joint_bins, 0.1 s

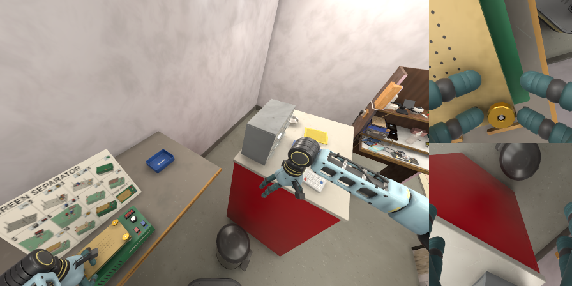R joints 47 61 -56 116 70 -94 -42, 419 -258 255, 0 0 -100, 0 100 0, 112, tips 19 -66 131, 19 66 131, -19 66 131, -19 -66 131. L joints -21 -10 53 119 17 -100 -15, 187 434 93, 5 -8 -100, -81 -58 0, 29, tips 19 22 109, 19 -22 109, -19 -22 109, -19 22 109. Torso joints 920. Base. Head 0 43. Camera 136 -1 776, 73 0 -68, 0 -100 0

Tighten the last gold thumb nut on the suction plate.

128 128 128 128 128 128 128 255 128 128 128 128 128 128 128 128 128 128 128 128 130 127 129 128 126 131 167 64 128 128 128 128 128 128 128 128 128 128 128 128 128 128 128 128 128 128
